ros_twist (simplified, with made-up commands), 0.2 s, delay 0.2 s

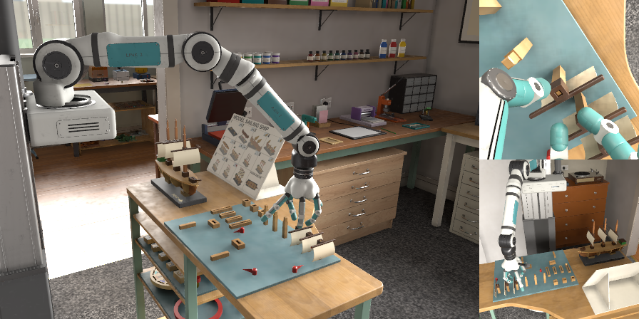R 696 -184 97, 0 1 -100, 8 -100 -1, 36, tips 0 -26 147, 113 -37 129, 15 21 147, -15 21 147, -112 -37 130. Base. Camera -27 -1207 703, 42 85 -31, 90 -44 2

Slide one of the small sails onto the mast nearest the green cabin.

twist: {linear: {x: -0.002, y: 0.003, z: 0.002}, angular: {x: 0.00, y: 0.00, z: 0.00}}
gripper: {position: 0.037}
thumb: {thumb_x: 0.000, thumb_y: 0.000, thumb_z: 0.000}
index: {index_x: 0.000, index_y: 0.000, index_z: 0.000}
middle: {middle_x: 0.000, middle_y: 0.000, middle_z: 0.000}
ring: {ring_x: 0.000, ring_y: 0.000, ring_z: 0.000}
little: {little_x: 0.000, little_y: 0.000, little_z: 0.000}
cmd_vel: {linear: {x: 0.000, y: 0.000}, angular: {z: 0.00}}
